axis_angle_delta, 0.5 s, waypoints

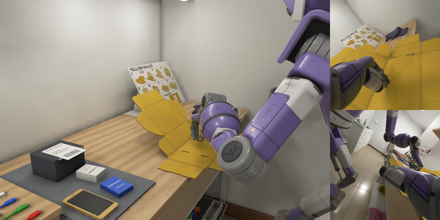R 239 -195 771, 5 23 -97, 20 95 24, 46, tips 52 88 74, 27 144 96, 4 153 102, -17 145 97. L 439 25 814, 11 -8 -99, -66 74 -13, 0, tips 12 -45 122, 22 -50 125, 3 -52 126, -13 -51 121. Base. Camera 84 930 1214, 48 -83 -28, -86 -50 0

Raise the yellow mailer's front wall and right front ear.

right position: -3.1 6.2 -6.0; rotation: 0.25 -0.03 -0.97 8.2; gripper: 4.6; thumb: 0.1 0.0 0.0; index: 0.0 0.0 0.0; middle: 0.0 -0.1 0.0; ring: 0.0 0.0 0.0
left position: 1.0 2.7 -1.3; rotation: 0.15 0.18 -0.97 19.0; thumb: 0.2 0.2 0.1; index: 0.0 0.0 0.0; middle: 0.0 0.2 -0.1; ring: 0.0 0.0 0.0
base: 0.0 0.0 0.0
